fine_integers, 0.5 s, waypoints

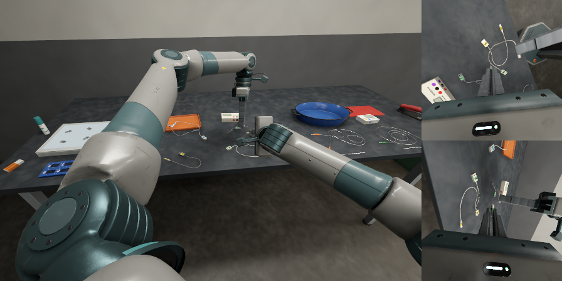R 633 411 964, 55 65 -53, 34 41 85, 7. L 669 502 950, -15 -20 -97, -80 -56 23, 5. Camera 113 70 1389, 52 60 -61, 76 -65 0
63282,41066,96354,8443,23395,13001,656,66865,50206,95004,25747,-13288,-606,507

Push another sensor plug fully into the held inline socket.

63349,41031,96386,8579,23320,12906,14,58850,45990,96778,25471,-9321,-1998,0
